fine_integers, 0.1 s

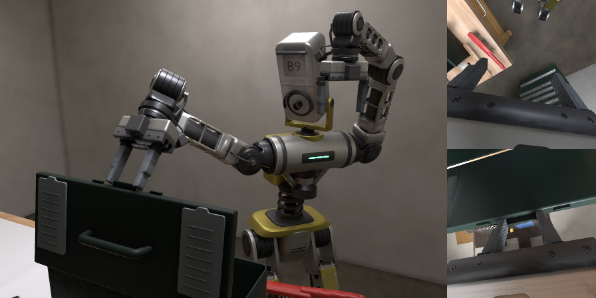R 434 -611 389, 48 -48 -74, 71 71 0, 50. L 275 -50 468, 0 0 -100, 0 100 0, 110. Camera 1093 -651 614, -92 31 -25, 32 95 0
43387,-61078,38890,9277,22446,-3622,4998,27462,-5019,46820,-14,31403,-21,11000

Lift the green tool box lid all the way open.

45852,-63735,38895,9214,22222,-3665,4465,27472,-5108,46819,-13,31415,-10,11000
